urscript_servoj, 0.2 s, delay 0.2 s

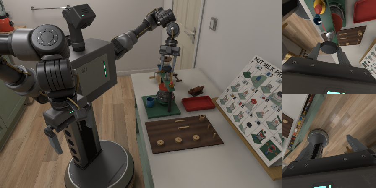R joints -17 142 34 109 -76 48 139, 423 -386 344, 0 0 -100, 0 -100 0, 110. L joints 142 64 -115 126 -64 37 85, 413 295 274, 10 -46 -88, 98 21 0, 53. Torso joints 643. Base. Camera 810 -620 768, -44 70 -56, 85 53 -2
servoj([-0.2935, 2.4840, 0.5951, 1.8965, -1.3302, 0.8416, 2.4263]) # right
rq_move(0) # right
servoj([2.4839, 1.1134, -2.0073, 2.1929, -1.1216, 0.6510, 1.4910]) # left
rq_move(133) # left
set_torso([0.643])
set_base([0.000, 0.000, 0.0000])

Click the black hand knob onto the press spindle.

servoj([2.4571, 1.1158, -2.0118, 2.2020, -1.1080, 0.6285, 1.4927]) # left
rq_move(155) # left
set_base([0.000, 0.000, -0.0005])
